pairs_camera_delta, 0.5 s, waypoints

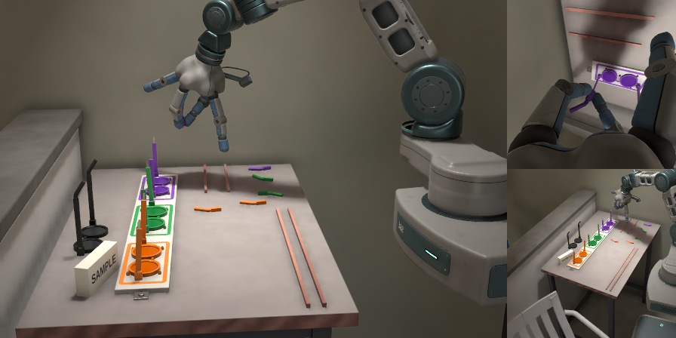R -154 -107 1463, -37 78 51, -56 25 -79, 5, tips 0 -13 157, 117 0 143, 0 12 158, -119 0 142. Base. Camera 494, 0 -95 -31

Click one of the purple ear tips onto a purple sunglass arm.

position x=-64 y=-5 z=+4 rotation rx=+3.7 ry=+4.5 rz=+6.0 grip=-4 thumb thumb_x=+0 thumb_y=+2 thumb_z=-1 index index_x=+0 index_y=+0 index_z=+0 middle middle_x=+0 middle_y=-2 middle_z=-1 ring ring_x=+0 ring_y=+0 ring_z=+0
